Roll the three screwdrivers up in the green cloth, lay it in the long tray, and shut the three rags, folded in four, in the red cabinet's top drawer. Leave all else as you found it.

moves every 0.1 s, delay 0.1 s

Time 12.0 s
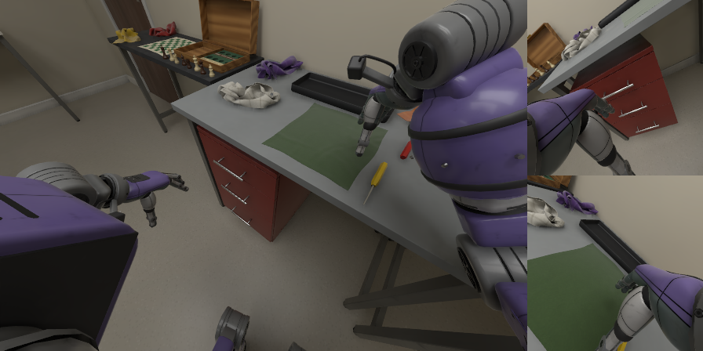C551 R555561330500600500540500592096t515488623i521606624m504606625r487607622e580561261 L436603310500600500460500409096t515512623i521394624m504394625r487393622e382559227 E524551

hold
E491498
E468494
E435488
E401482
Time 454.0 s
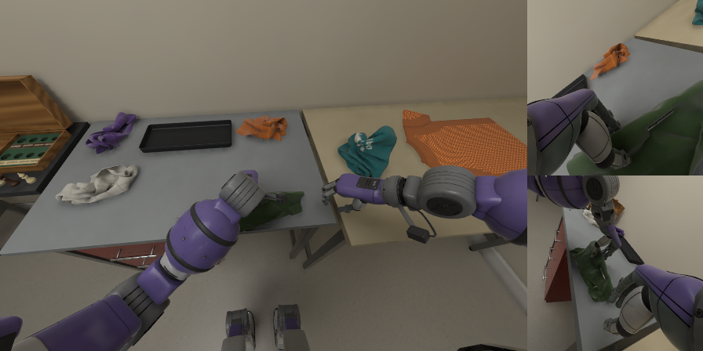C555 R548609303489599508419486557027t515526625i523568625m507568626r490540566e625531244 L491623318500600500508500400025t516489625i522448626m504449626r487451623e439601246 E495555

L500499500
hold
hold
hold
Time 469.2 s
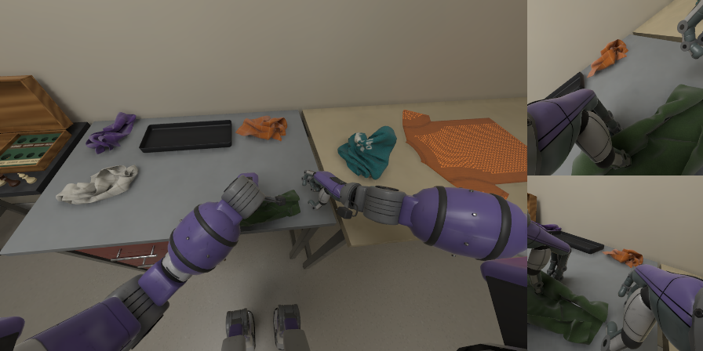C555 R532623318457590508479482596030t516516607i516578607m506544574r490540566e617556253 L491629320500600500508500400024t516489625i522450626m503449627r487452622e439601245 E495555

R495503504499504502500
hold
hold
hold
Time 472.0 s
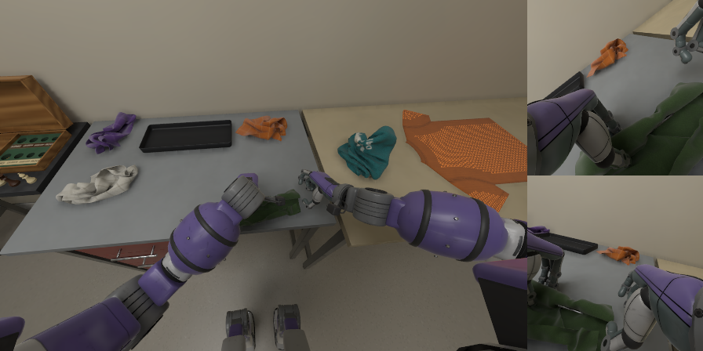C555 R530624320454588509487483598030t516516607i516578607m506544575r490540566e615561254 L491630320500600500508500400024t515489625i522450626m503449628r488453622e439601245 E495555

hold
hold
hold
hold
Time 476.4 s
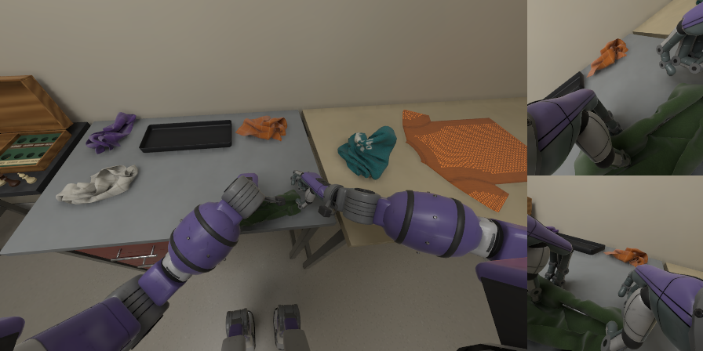C555 R525629322454588509480480596030t516516607i516578607m506544575r490540566e611566256 L491630320500600500508500400024t515489625i522450626m503450627r488453622e439601245 E495555

R499508500
R499509501
R499509501
R499509500
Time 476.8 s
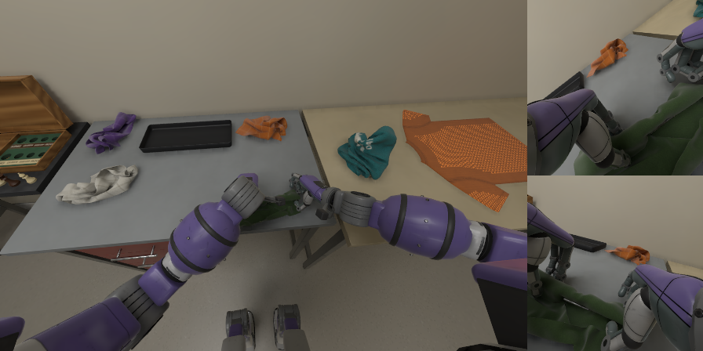C555 R524632322454588509480479596030t516516607i516578607m506544575r490540566e610568256 L491630320500600500508500400024t515489625i522450626m503450627r488453622e439601245 E495555

R500508500
R501507500
Rt499499500
hold
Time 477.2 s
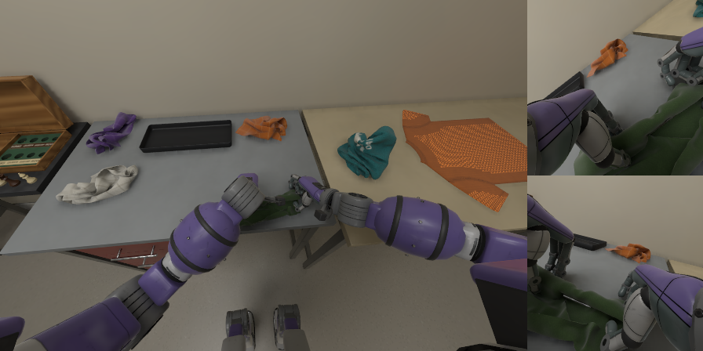C555 R524634323454588509480479596029t517517607i516578607m506544575r490540566e609569256 L491630320500600500508500400024t515489625i522450626m503450627r488453622e439601245 E495555

Rt498498501
Rt497498501
hold
Rt496498500
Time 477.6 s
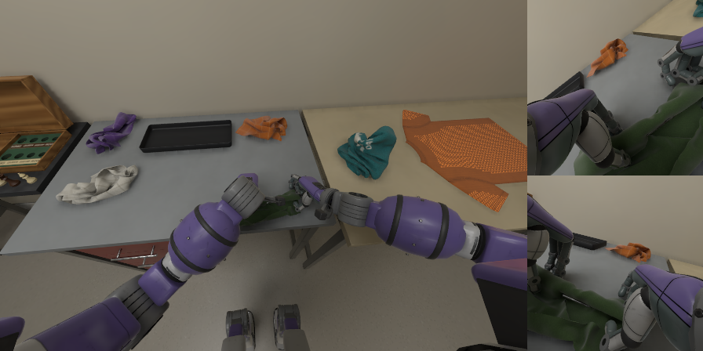C555 R524634323454588509480480596029t518517607i516578607m506544575r490540566e609569256 L491630320500600500508500400024t515489625i522450626m503450627r488453622e439601245 E495555

R499506500501500500500
Rt496498500
Rt496498500
hold
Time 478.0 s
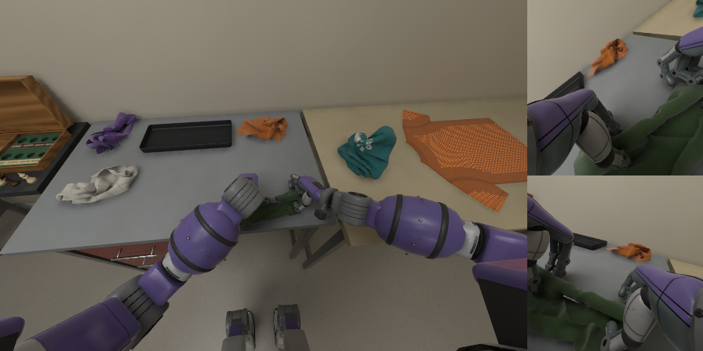C555 R523634323454588508480480596029t517516607i516578607m506544575r490540566e609569256 L491630320500600500508500400024t515489625i522450626m503450627r488453622e439601245 E495555

hold
R501507499t496498500
hold
R501507500t496497500
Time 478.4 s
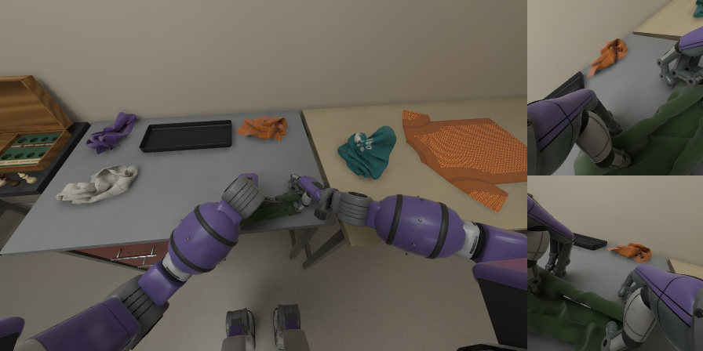C555 R523634323454588509480480596029t516517607i516578607m506544575r490540566e609569256 L491630320500600500508500400024t515489625i522450626m503450627r488453622e439601245 E495555

hold
hold
hold
hold
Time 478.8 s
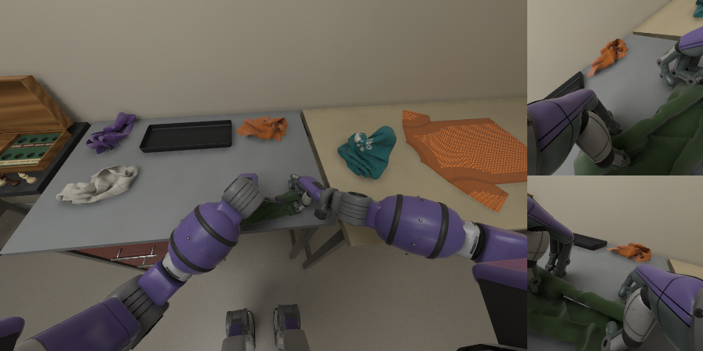C555 R523634323454588508480480596030t516516607i516578607m506544575r490540566e609569256 L491630320500600500508500400024t515489625i522450626m503450627r488453622e439601245 E495555

Rt496497500
hold
hold
hold
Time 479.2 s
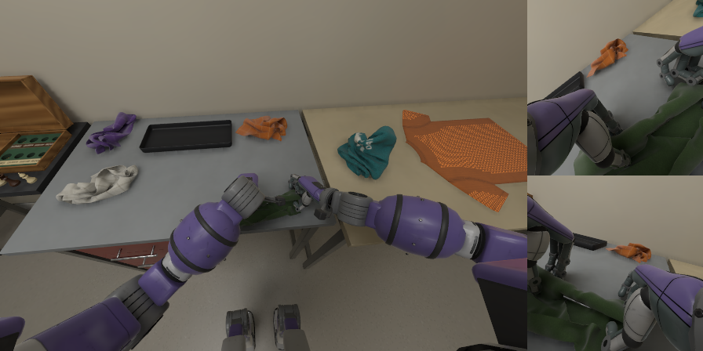C555 R523634323454588509480480596030t516516607i516578607m506544575r490540566e609569256 L491630320500600500508500400024t515489625i522450626m503450627r488453622e439601245 E495555

hold
hold
Rt496496500
hold
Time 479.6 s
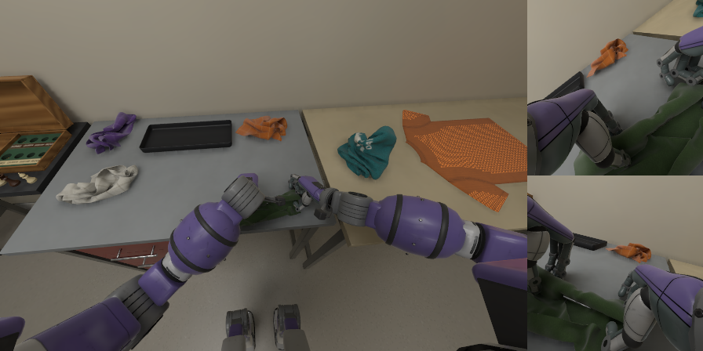C555 R523634323454588509480480596030t516516607i516578607m506544575r490540566e609569256 L491630320500600500508500400024t515489625i522450626m503450627r488453622e439601245 E495555

hold
hold
hold
Rt496497499
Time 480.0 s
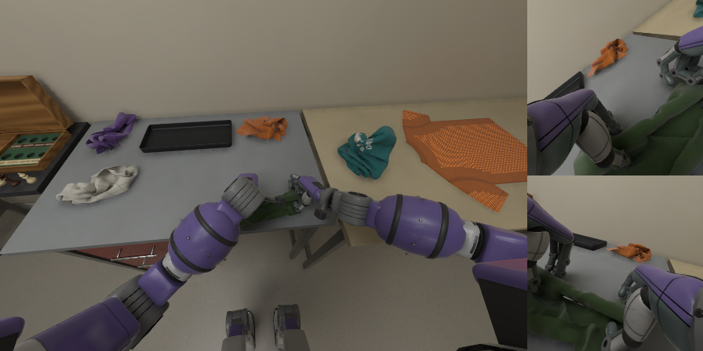C555 R523634323454588509480480596030t516516607i516578607m506544575r490540566e609569257 L491630320500600500508500400024t515489625i522450626m503450627r488453622e439601245 E495555

hold
hold
hold
hold
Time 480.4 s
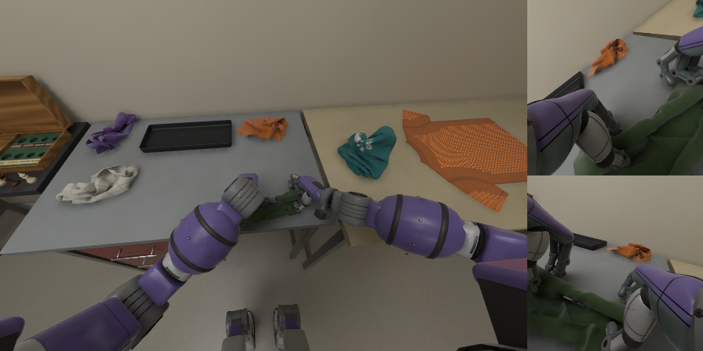C555 R523634323454588509480480596030t516516607i516578607m506544575r490540566e609569256 L491630320500600500508500400024t515489625i522450626m503450627r488453622e439601245 E495555

hold
hold
hold
hold
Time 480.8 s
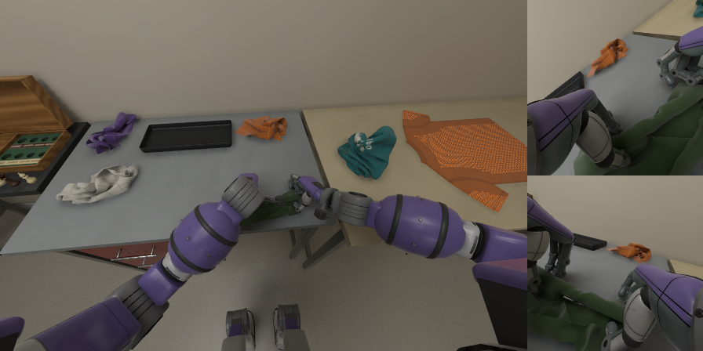C555 R523634323454588509480480596030t516516607i516578607m506544575r490540566e609569256 L491630320500600500508500400024t515489625i522450626m503450627r488453622e439601245 E495555

hold
hold
hold
Rt496497499
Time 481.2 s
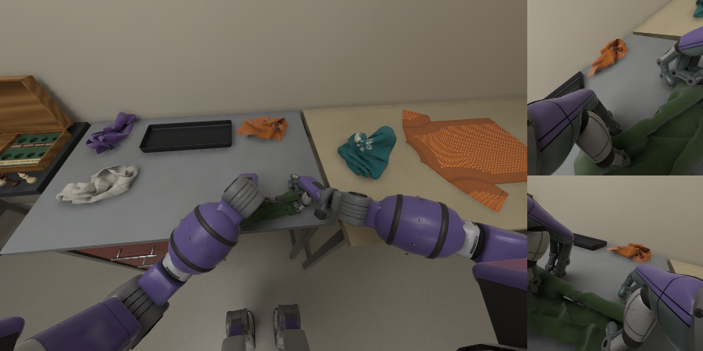C555 R523634323454588509480480596030t516516607i516578607m506544575r490540566e609569256 L491630320500600500508500400024t515489625i522450626m503450627r488453622e439601245 E495555

hold
hold
hold
Rt497496498
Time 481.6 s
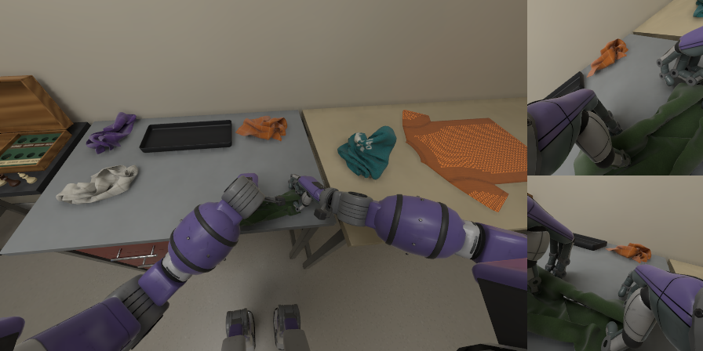C555 R523634323454588509480480596030t516516607i516578607m506544575r490540566e609569256 L491630320500600500508500400024t515489625i522450626m503450627r488453622e439601245 E495555

hold
hold
hold
hold
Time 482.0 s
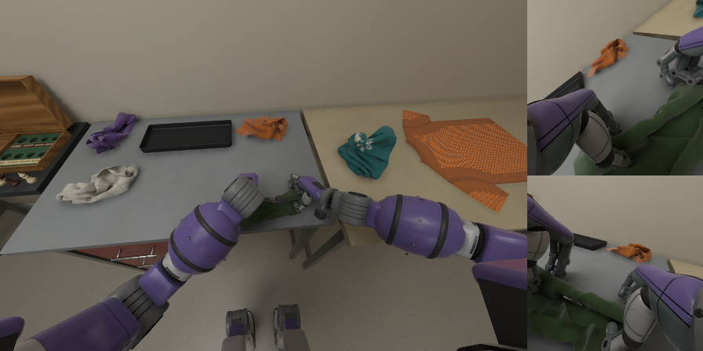C555 R523634323454588509480480596030t516516607i516578607m506544575r490540566e609569256 L491630320500600500508500400024t515489625i522450626m503450627r488453622e439601245 E495555

hold
hold
Rt497497498
hold
hold
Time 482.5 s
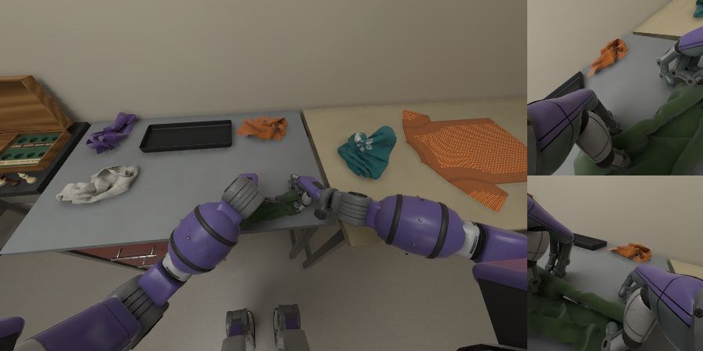C555 R523634323454588509480480596030t516516607i516578607m506544575r490540566e609569256 L491630320500600500508500400024t515489625i522450626m503450627r488453622e439601245 E495555

hold
R501506499t497497499
R501505499
R501504499
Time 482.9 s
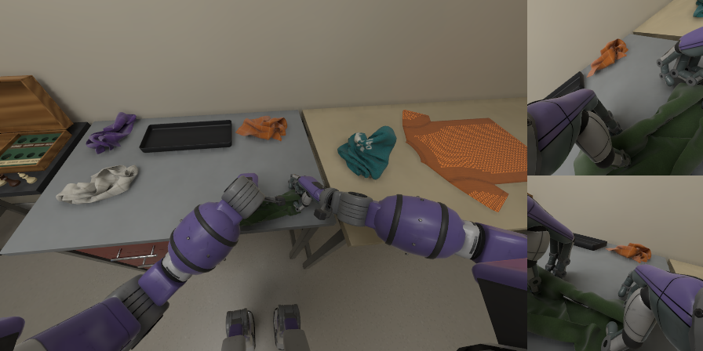C555 R523634323454588509480480596030t516516607i516578607m506544575r490540566e609569256 L491630320500600500508500400024t515489625i522450626m503450627r488453622e439601245 E495555

R501503500
R501502500
hold
R502502499
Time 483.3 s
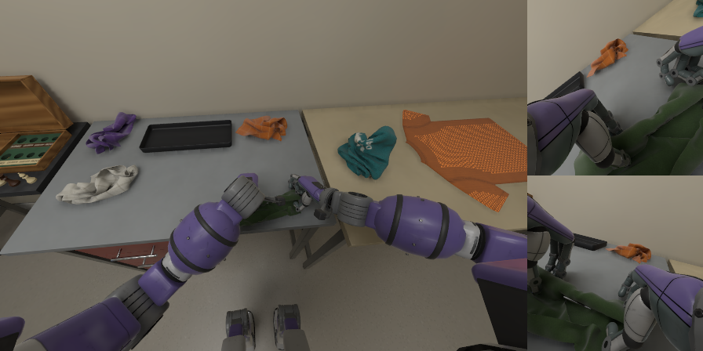C555 R523634322454588509480480596031t515515607i516578607m506544575r490540566e609569256 L491630320500600500508500400024t515489625i522450626m503450627r488453622e439601245 E495555

hold
R501502500t499498499
hold
Rt500498498
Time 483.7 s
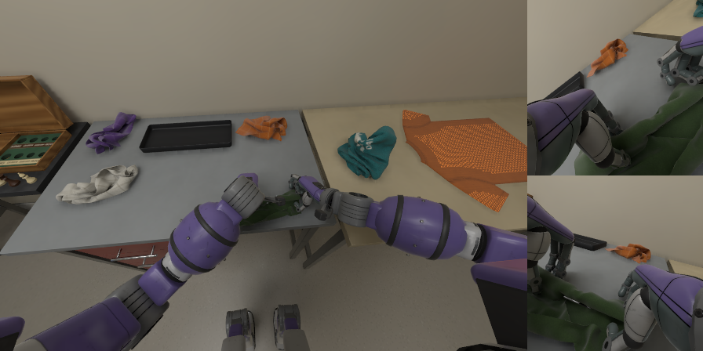C555 R524633322454588509480480596031t514515607i516578607m506544575r490540566e609569256 L491630320500600500508500400024t515489625i522450626m503450627r488453622e439601245 E495555

hold
Rt500500499i500499500
Rt501504499i500495500
Rt501505499
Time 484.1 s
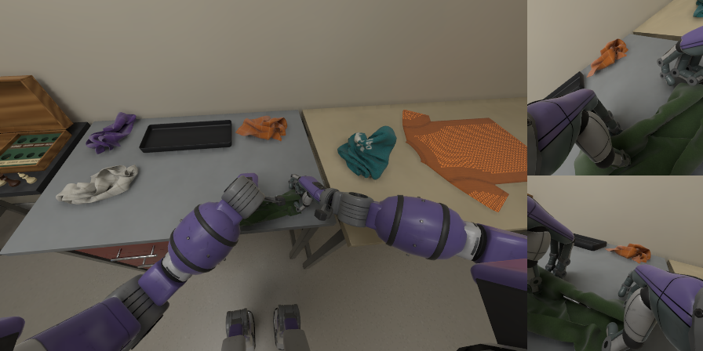C555 R524634322454588509480480596030t515516607i516578607m506544575r490540566e609569256 L491630320500600500508500400024t515489625i522450626m503450627r488453622e439601245 E495555

Rt501505500i501495500
R500501500t501504500i501495500
Ri500495500
Rt500503500i500495500
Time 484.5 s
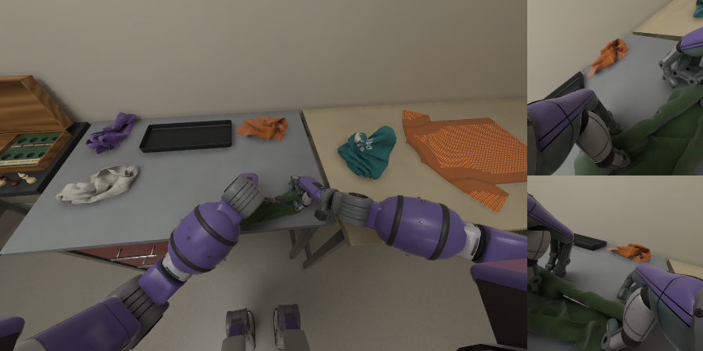C555 R524634322454588509480480596022t517520606i517571608m506544575r490540566e609569256 L491630320500600500508500400024t515489625i522450626m503450627r488453622e439601245 E495555

Ri501495500
Rt500504500i501495500
Rt500504500i501495500
Rt500504500i500495500
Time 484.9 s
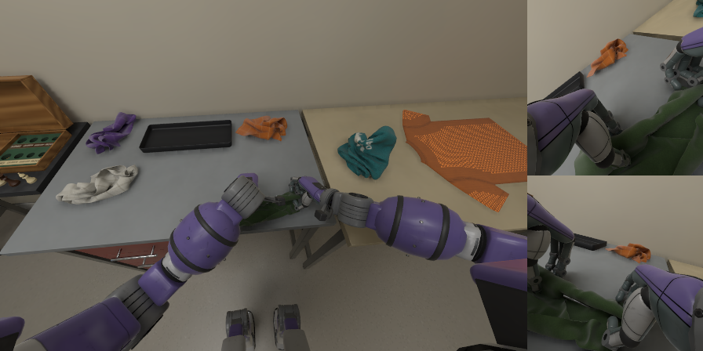C555 R524634322454588509480480596016t517524607i518565608m506544575r490540566e609569256 L491630320500600500508500400024t515489625i522450625m503450627r488453622e439601245 E495555

Rt500504500i500495500
Rt500504500i500495500
Rt500504500i501495500
Rt500504500i501495500
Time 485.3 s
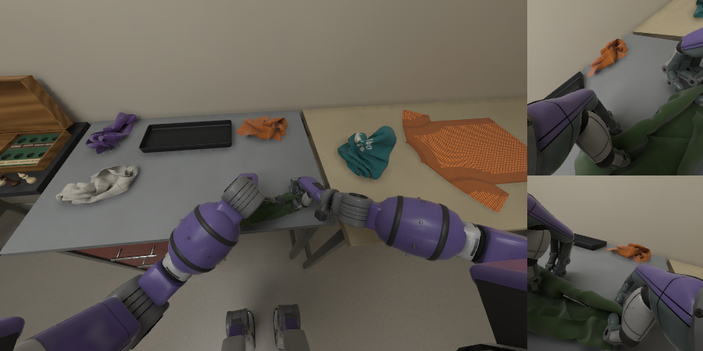C555 R524634322454588509480479596008t518529607i518559608m506544575r490540566e609569255 L491630320500600500508500400024t515489625i522450625m503450627r488453622e439601245 E495555

Rt500504500i501495500
Rt500504500i500495500
Rt500504499i500495499
Rt500504500i501495499
